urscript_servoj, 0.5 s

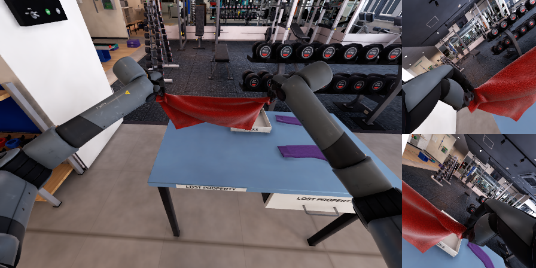R joints 49 39 -23 88 31 -65 29, 764 -222 1085, 35 4 -94, 93 9 35, 0, tips 16 34 123, 24 50 125, 6 48 125, -13 48 121. L joints 52 56 -38 94 37 -60 46, 748 248 1083, 34 -2 -94, -94 0 -34, 0, tips 18 -44 121, 25 -61 125, 6 -58 125, -13 -52 121. Torso joints 640. Base. Camera 134 9 1403, 75 8 -66, 10 -99 0
servoj([0.8542, 0.6814, -0.4010, 1.5420, 0.5326, -1.1413, 0.4994]) # right
rq_move(255) # right
set_thumb([0.016, 0.034, 0.123]) # right
set_index([0.024, 0.050, 0.125]) # right
set_middle([0.006, 0.048, 0.125]) # right
set_ring([-0.013, 0.048, 0.121]) # right
servoj([0.9095, 0.9773, -0.6634, 1.6456, 0.6538, -1.0527, 0.7991]) # left
rq_move(255) # left
set_thumb([0.018, -0.044, 0.121]) # left
set_index([0.025, -0.061, 0.125]) # left
set_middle([0.006, -0.058, 0.125]) # left
set_ring([-0.013, -0.052, 0.121]) # left
set_torso([0.640])
set_base([0.000, 0.000, 0.0000])

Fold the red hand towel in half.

servoj([0.6638, 0.6867, -0.4201, 1.6792, 0.4609, -1.1787, 0.5802]) # right
set_thumb([0.021, 0.070, 0.106]) # right
set_index([0.022, 0.027, 0.113]) # right
set_middle([0.006, 0.037, 0.119]) # right
set_ring([-0.012, 0.048, 0.120]) # right
servoj([0.7362, 0.9949, -0.6765, 1.7718, 0.5758, -1.0856, 0.9007]) # left
set_thumb([0.021, -0.070, 0.107]) # left
set_index([0.023, -0.038, 0.115]) # left
set_middle([0.006, -0.047, 0.119]) # left
